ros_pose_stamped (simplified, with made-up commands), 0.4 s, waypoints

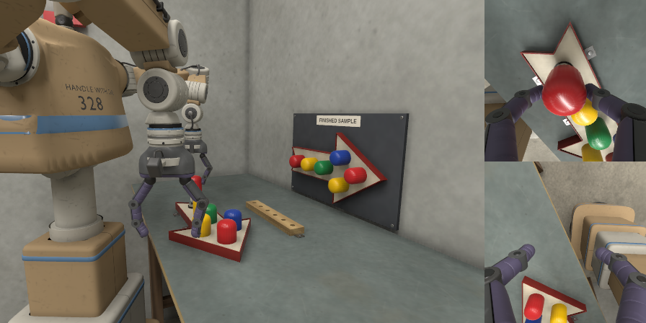R 320 -250 151, 0 0 -100, -100 -1 0, 75, tips 0 -46 146, 0 45 146. L 265 279 116, 0 1 -100, 100 0 0, 44, tips 0 29 145, 0 -31 146. Base. Camera 460 -738 351, -3 99 -16, 100 3 0
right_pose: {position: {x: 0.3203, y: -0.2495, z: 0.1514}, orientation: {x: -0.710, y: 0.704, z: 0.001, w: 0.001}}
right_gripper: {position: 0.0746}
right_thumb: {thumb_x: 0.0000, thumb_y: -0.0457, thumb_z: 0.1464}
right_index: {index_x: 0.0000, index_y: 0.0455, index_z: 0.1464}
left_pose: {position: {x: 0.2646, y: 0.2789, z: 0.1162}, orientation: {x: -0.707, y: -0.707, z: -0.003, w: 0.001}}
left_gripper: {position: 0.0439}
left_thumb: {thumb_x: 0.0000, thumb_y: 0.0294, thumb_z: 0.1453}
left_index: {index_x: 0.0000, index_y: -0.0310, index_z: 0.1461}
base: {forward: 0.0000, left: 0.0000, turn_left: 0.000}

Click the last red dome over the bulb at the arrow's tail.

right_pose: {position: {x: 0.3203, y: -0.2486, z: 0.1518}, orientation: {x: -0.710, y: 0.704, z: -0.003, w: 0.002}}
right_gripper: {position: 0.0752}
right_thumb: {thumb_x: 0.0000, thumb_y: -0.0456, thumb_z: 0.1464}
right_index: {index_x: 0.0000, index_y: 0.0454, index_z: 0.1465}
left_pose: {position: {x: 0.2626, y: 0.2718, z: 0.1137}, orientation: {x: -0.708, y: -0.706, z: 0.002, w: -0.002}}
left_gripper: {position: 0.0303}
left_thumb: {thumb_x: 0.0000, thumb_y: -0.0055, thumb_z: 0.1305}
left_index: {index_x: 0.0000, index_y: 0.0190, index_z: 0.1202}
base: {forward: 0.0000, left: 0.0001, turn_left: -0.001}
